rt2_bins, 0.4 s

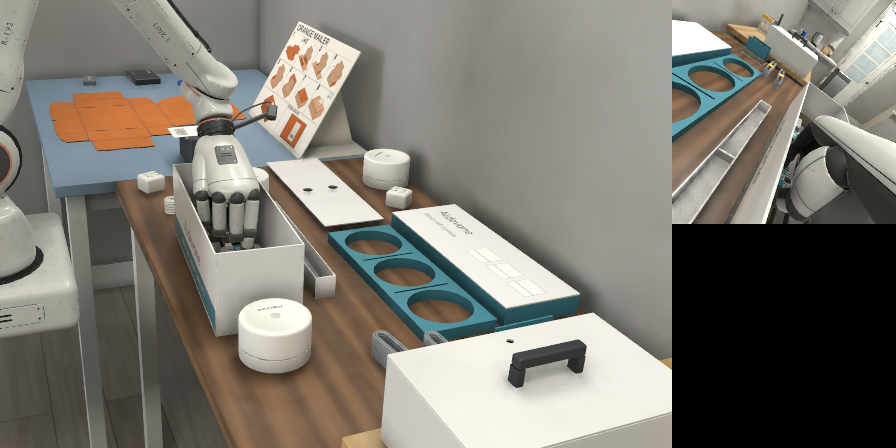R 477 29 42, 2 0 -100, -6 -100 0, 20, tips 21 38 176, 22 96 178, 9 62 103, -14 57 91, -30 56 81. Base. Camera 119 -1203 655, 37 84 -41, 92 -38 5

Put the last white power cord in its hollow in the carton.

0 128 128 160 128 128 128 218 128 128 128 128 128 128 128 128 129 128 128 129 127 128 130 128 128 128
